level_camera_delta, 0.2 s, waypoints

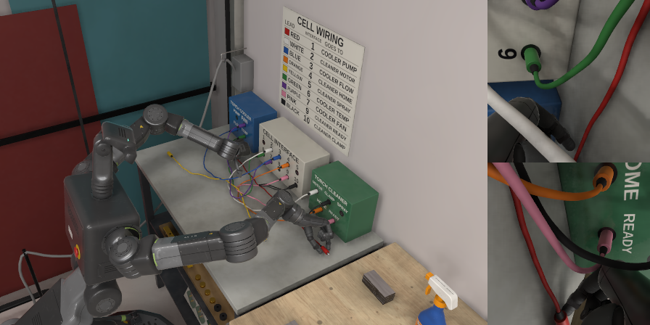R 272 1202 1162, 35 71 -61, 87 0 49, 8, tips 15 30 124, 15 62 126, 7 44 74, -10 40 66, -21 39 59. L -36 1201 1702, -36 70 61, -86 0 -51, 12, tips 15 -28 125, 16 -66 126, 6 -43 74, -10 -40 66, -21 -39 59. Base. Camera 1215, 0 59 81, 100 0 0

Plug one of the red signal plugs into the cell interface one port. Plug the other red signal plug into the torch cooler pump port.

R499503499500500500494t500504500i501493499m500500500r500500500l500500500 L484502526500500500499t500501500i500500500m500500500r500500499l501500499 B500500500
